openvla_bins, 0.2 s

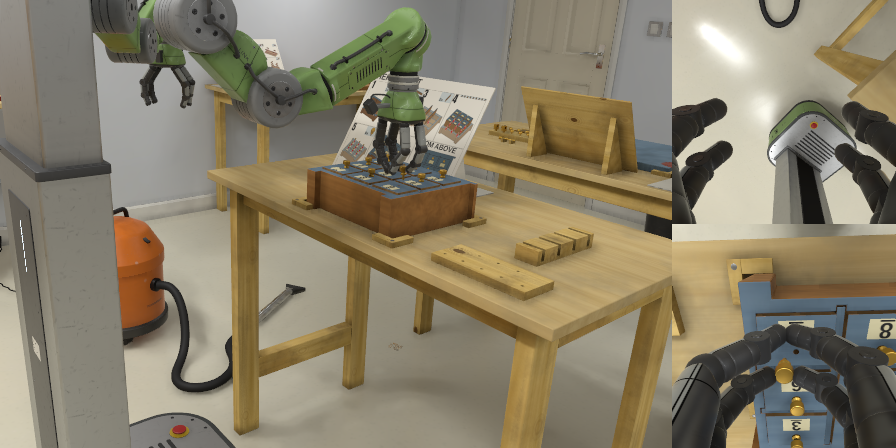R 123 -115 1270, -3 95 32, -61 -27 74, 0, tips 18 -4 146, 18 8 146, -18 14 146, -18 -14 146. L -451 -332 1722, -4 95 32, 98 10 -18, 83, tips 18 49 146, 18 -50 146, -18 -49 147, -18 50 147. Base. Camera 435, 4 -95 -32

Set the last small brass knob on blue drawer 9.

124 133 134 128 128 128 1 128 128 128 128 128 128 128 128 128 128 128 128 128 128 128 128 128 128 169 128 128 128 128 128 128 128 128 128 128 128 128 128 128 128
